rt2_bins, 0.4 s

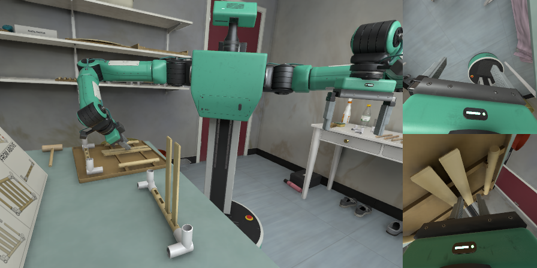R 310 -390 38, -69 21 -69, -64 -62 46, 32. L 523 354 236, 0 0 -100, 0 -100 0, 110. Base. Camera 1106 66 327, -96 -16 -25, -18 98 7

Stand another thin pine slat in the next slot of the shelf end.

0 131 132 128 128 128 128 181 128 128 128 128 128 128 0 128 128 128
